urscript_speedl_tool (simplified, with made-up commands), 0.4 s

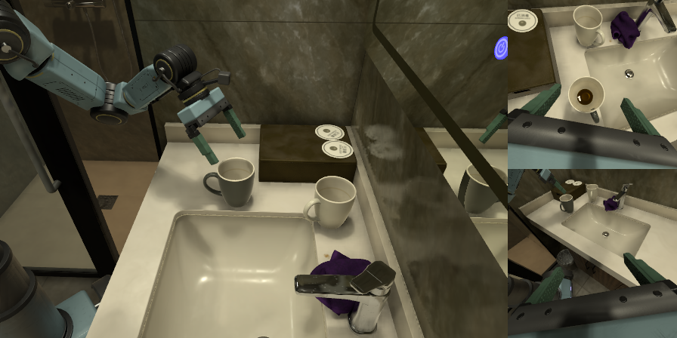R -438 337 156, 64 62 45, 66 -14 -74, 110. L -62 449 652, 50 82 -27, -48 0 -88, 110. Camera 622, 0 62 78, 100 0 0

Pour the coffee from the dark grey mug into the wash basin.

right: speedl(in_tool([0.000, 0.000, 0.000, 0.00, 0.00, 0.00]), a=5)
right: rq_move(0)
left: speedl(in_tool([-0.018, -0.005, 0.019, -0.02, 0.00, 0.03]), a=5)
left: rq_move(0)
